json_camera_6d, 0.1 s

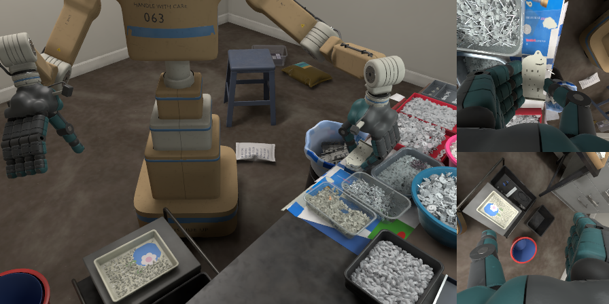R -448 7 917, 23 95 22, -25 27 -93, 156, tips 0 -96 181, 43 93 184, 14 93 184, -14 93 184, -43 93 184. L 402 -4 1069, 6 73 68, -74 -42 52, 37, tips 0 32 179, 43 -31 183, 14 -31 183, -14 -31 183, -43 -31 183. Camera 1457, 0 -78 -63
{"right": {"position": [-0.448, 0.007, 0.917], "rotation": [0.942, -0.154, -0.298, -0.249, 0.275, -0.929], "gripper": 0.156, "thumb": [0.000, -0.096, 0.181], "index": [0.043, 0.093, 0.184], "middle": [0.014, 0.093, 0.184], "ring": [-0.014, 0.093, 0.184], "little": [-0.043, 0.093, 0.184]}, "left": {"position": [0.402, -0.004, 1.069], "rotation": [-0.666, 0.535, -0.519, -0.743, -0.419, 0.521], "gripper": 0.037, "thumb": [0.000, 0.032, 0.179], "index": [0.043, -0.031, 0.183], "middle": [0.014, -0.031, 0.183], "ring": [-0.014, -0.031, 0.183], "little": [-0.043, -0.031, 0.183]}}

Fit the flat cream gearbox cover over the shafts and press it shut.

{"right": {"position": [-0.448, 0.007, 0.917], "rotation": [0.942, -0.154, -0.298, -0.249, 0.275, -0.929], "gripper": 0.156, "thumb": [0.000, -0.096, 0.181], "index": [0.043, 0.093, 0.184], "middle": [0.014, 0.093, 0.184], "ring": [-0.014, 0.093, 0.184], "little": [-0.043, 0.093, 0.184]}, "left": {"position": [0.402, -0.007, 1.067], "rotation": [-0.666, 0.535, -0.520, -0.743, -0.420, 0.521], "gripper": 0.022, "thumb": [0.000, 0.026, 0.178], "index": [0.043, -0.028, 0.182], "middle": [0.014, -0.028, 0.182], "ring": [-0.014, -0.028, 0.182], "little": [-0.043, -0.029, 0.182]}}
